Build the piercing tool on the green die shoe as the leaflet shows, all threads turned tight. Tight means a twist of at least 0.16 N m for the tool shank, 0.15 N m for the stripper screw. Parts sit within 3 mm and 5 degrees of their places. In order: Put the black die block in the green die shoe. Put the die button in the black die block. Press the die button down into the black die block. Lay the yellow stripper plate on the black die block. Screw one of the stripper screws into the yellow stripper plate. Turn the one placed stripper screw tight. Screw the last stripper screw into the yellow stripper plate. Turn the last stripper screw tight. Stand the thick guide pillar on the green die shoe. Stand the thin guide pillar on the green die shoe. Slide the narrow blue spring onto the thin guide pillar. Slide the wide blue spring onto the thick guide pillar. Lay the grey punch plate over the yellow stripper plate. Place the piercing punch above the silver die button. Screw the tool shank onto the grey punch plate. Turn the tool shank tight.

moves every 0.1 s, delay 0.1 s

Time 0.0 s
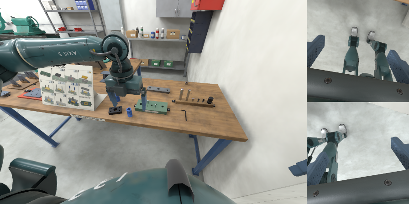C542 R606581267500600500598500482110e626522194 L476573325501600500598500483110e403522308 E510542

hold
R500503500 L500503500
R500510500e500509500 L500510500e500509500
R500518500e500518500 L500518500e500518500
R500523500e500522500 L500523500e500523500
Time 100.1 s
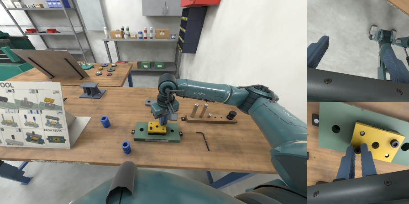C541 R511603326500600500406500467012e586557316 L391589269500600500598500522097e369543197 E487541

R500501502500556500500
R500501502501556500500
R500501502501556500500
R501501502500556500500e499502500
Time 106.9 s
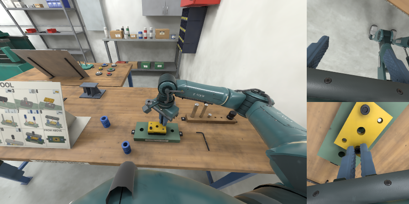C541 R511603326500600500439500579011e585561315 L391589269500600500598500522097e369543197 E487541

R501501501500533500500
R501501501500509499510
R501501501500480499507
R500500500500456500500
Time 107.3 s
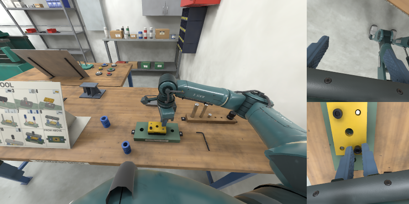C541 R511603326500600500484500599020e585562315 L391589269500600500598500522097e369543197 E487541

R500499500500446501500
R500500500500444500500
R500500500501444500500
R500500500501444500500
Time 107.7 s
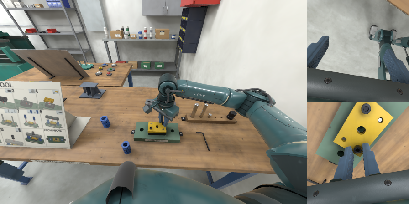C541 R511603326500600500422500563018e585560315 L391589269500600500598500522097e369543197 E487541

R500500500500444500500
R500500500500444500500
R500500500500444500500
R500500500500445500500
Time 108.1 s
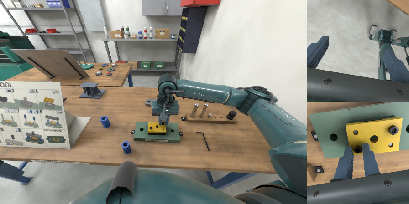C541 R511603326500600500401500484018e585558316 L391589269500600500598500522097e369543197 E487541

R500500500500445500500
R500500500500444500500e502492501
R500500500500444500500
R500500500500444500500
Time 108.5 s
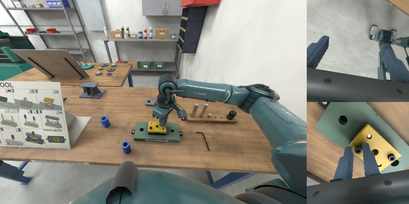C541 R511603326500600500446500416018e586556316 L391589269500600500598500522097e369543197 E487541

R499500500500444500500
R500500500500444500500
R500500500500444500500
R500500500500444500500
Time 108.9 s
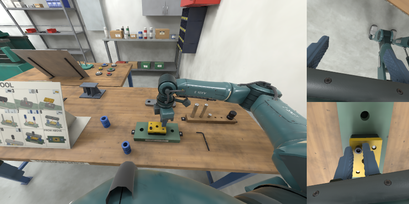C541 R511603326500600500526500403018e586554316 L391589269500600500598500522097e369543197 E487541

R500500500500444500500
R500500500500445500500
R500500500500445500500
R500499500500444500500
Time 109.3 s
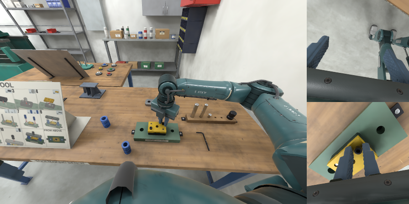C541 R511603326500600500589500454018e586553317 L391589269500600500598500522097e369543197 E487541

R500499500500444500500
R500500500500444500500
R500501500500444500500e500493501
R500500500500444500500
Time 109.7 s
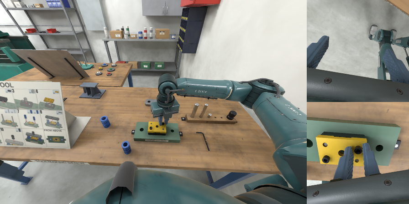C541 R511603326500600500593500536018e586551317 L391589269500600500598500522097e369543197 E487541

R500499501500444500500
R500500500500448500482
R500500500500467500500
R501500501501488500500
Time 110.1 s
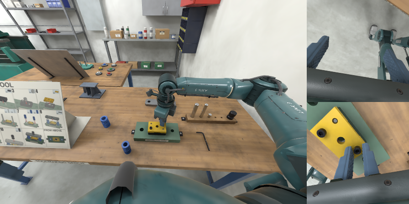C541 R511603326500600500538500593013e586549317 L391589269500600500598500522097e369543197 E487541

R501500501500498500500
hold
hold
R501500501500524499500
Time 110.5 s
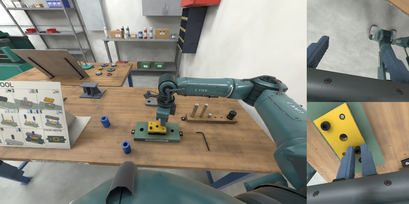C541 R511603326499600500527501596012e586549317 L391589269500600500598500522097e369543197 E487541

R501500501500547499500
R501500501500556500500
R501501500500557500500
R501501500500557500500
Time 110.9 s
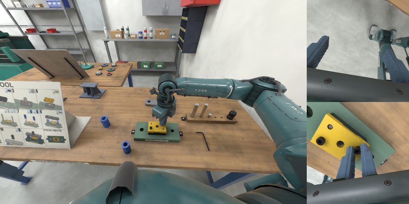C541 R511603326500600500573501569012e586550317 L391589269500600500598500522097e369543197 E487541

R500501500500556500500
R500501500500556500500
R500501500500556500500
R500501500499555500500e499500500
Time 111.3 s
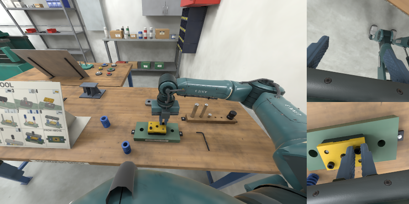C541 R511603326499600500600501491012e586552317 L391589269500600500598500522097e369543197 E487541

R500501500499556500500
R500501500500556500500
R499501500500556500500
R499501500500556500500
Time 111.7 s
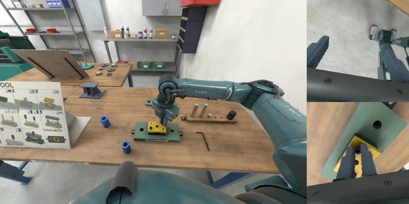C541 R511603326499600500560500420012e586553316 L391589269500600500598500522097e369543197 E487541

R499501501500555500500
R499501501500555500500
R499501501500556500500
R499501501500556500500
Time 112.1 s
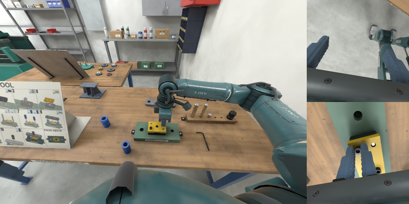C541 R511603326500600500481500402012e586555316 L391589269500600500598500522097e369543197 E487541

R499501501500556500500
R499501502500556500500
R499501502500556500500
R500501502500556500500e500501500
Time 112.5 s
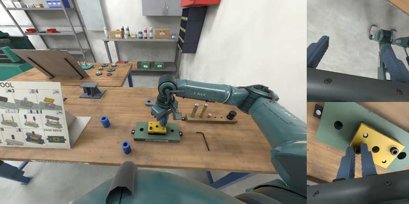C541 R511603326500600500414500448012e585557316 L391589269500600500598500522097e369543197 E487541

R500501502501556500500
R500501502501556500500
R500501502501556500500
R500501502500556500500
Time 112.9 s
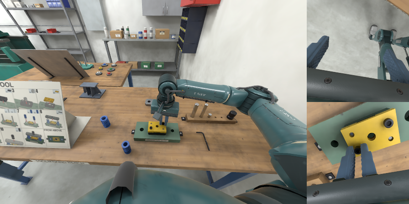C541 R511603326500600500404500529012e585558316 L391589269500600500598500522097e369543197 E487541

R501501502500556500500
R501501502500556500500
R501501502500552499504
R501501501500533499500
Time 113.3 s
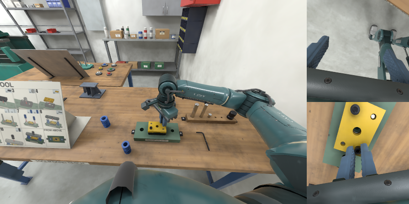C541 R511603326499600500458500591012e585561315 L391589269500600500598500522097e369543197 E487541

R501501501500509499510
R501501501501480500506
R500500500501456500500
R500499500500446500500
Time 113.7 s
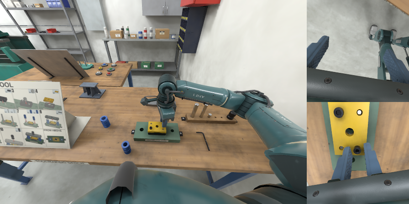C541 R511604326500600500472500596022e585562315 L391589269500600500598500522097e369543197 E487541

R500500500500444500500
R500500500500444500500
R500500500500444500500
R500500501500444500500
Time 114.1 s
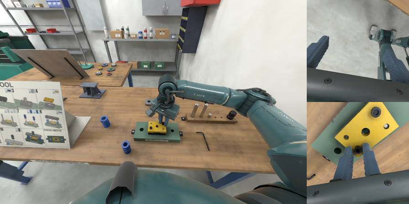C541 R511603326500600500411500545018e585560315 L391589269500600500598500522097e369543197 E487541

R500500500500445500500
R500500500500445500500
R500500500500444500500e502492501
R500500500500444501500
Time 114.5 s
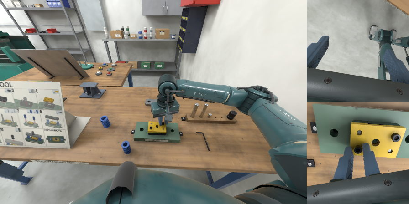C541 R511603326500600500407500464018e585558316 L391589269500600500598500522097e369543197 E487541

R500500500500444501500
R500500500500444500500
R499499500501445500500
R499500500500444500500
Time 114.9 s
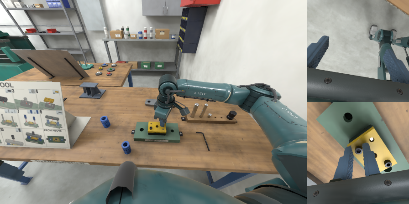C541 R511604326500600500465500407018e586555316 L391589269500600500598500522097e369543197 E487541

R500500500500444500500
R500500500500444500500
R500500500500444500500
R500500500500444500500
